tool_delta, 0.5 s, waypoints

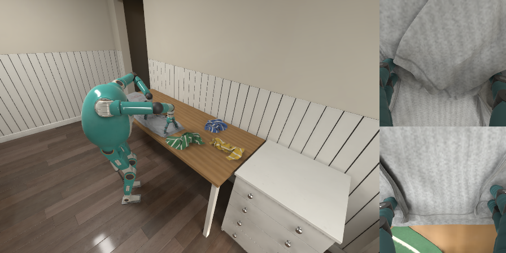R -145 847 1309, 0 100 0, 70 0 71, 126, tips 0 -75 145, 12 74 146, -12 74 146. L -390 846 1562, 1 100 0, 70 -1 71, 126, tips 0 75 145, 12 -74 146, -12 -74 146. Base. Camera 1666, 2 52 85, 100 -5 0

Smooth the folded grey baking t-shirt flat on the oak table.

R500500502500500500499t500501501i500500500m500500501 L502501502t500500500i500500500m500500500 B500500500
